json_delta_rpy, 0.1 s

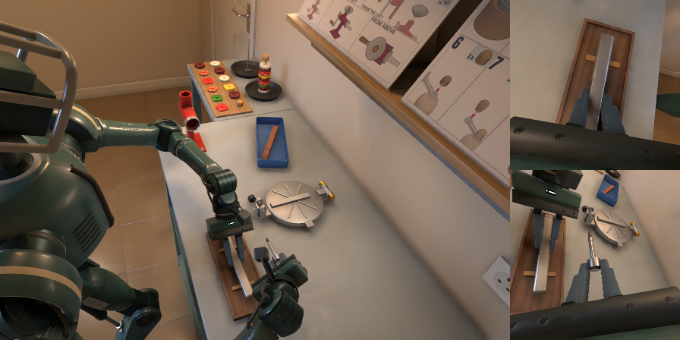R 513 -110 130, 27 81 -52, 80 12 59, 19. L 433 -15 32, 7 -54 -84, -99 -13 0, 20. Base. Camera 311 -555 841, 21 72 -66, 97 -24 5

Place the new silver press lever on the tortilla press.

{"right": {"grip": 0.00}, "left": {"position": {"x": 0.3, "y": 0.2, "z": 2.5}, "grip": 0.00}}
